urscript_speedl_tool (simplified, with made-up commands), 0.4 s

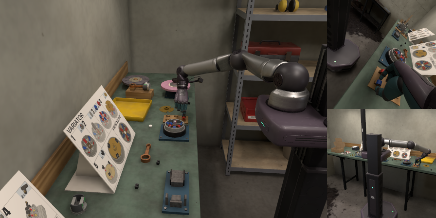R 117 674 1315, 0 100 1, -9 1 -100, 11, tips 15 28 124, 15 65 125, 7 43 74, -10 40 66, -22 39 59. Base. Camera 709, 0 44 90, 100 0 0

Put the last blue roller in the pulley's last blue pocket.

speedl(in_tool([-0.001, 0.000, 0.000, 0.00, 0.00, 0.00]), a=5)
rq_move(249)
set_thumb([0.000, 0.006, 0.000])
set_index([0.003, -0.008, 0.000])
set_middle([0.000, 0.000, 0.000])
set_ring([0.000, 0.000, 0.000])
set_little([0.000, 0.000, 0.000])
set_base([0.000, 0.000, 0.000])
